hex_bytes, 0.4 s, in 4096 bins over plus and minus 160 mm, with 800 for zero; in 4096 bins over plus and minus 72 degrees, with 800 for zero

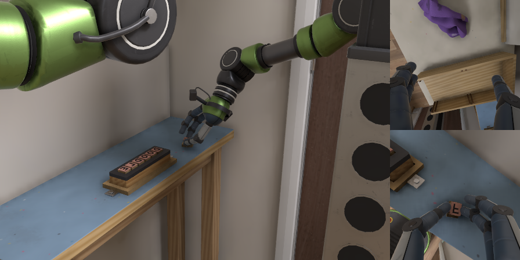R -18 456 1110, -62 76 19, -10 -31 95, 18, tips 0 -15 145, 12 24 147, -12 15 148. L -378 265 294, -4 100 0, -64 -3 77, 126, tips 0 75 145, 12 -74 147, -12 -74 147. Base. Camera 484, 0 37 93, 100 0 0

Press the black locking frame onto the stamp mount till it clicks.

89D8678267487968EDF9D800800800800800800800800800800800800800800800000800800800800800800800800800800800800
